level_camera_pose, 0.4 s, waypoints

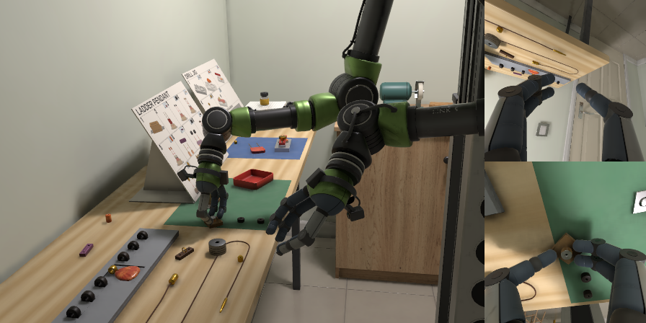R -99 532 1145, 0 100 0, 32 0 95, 22, tips 0 -20 129, 12 19 131, -12 19 131. L 46 399 779, -71 71 -2, 13 10 -99, 32, tips 0 25 145, 12 -24 147, -12 -24 146. Base. Camera 542, -2 32 95, 100 5 0
R475633536500600500532500595022t500500500i500500500m500500500 L512600445429571498513510401032t500500500i500500500m500500500 B500500500

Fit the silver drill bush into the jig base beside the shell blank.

R475633536500600500532500595010t500507500i500494500m500494500 L512600445429571498513510401033
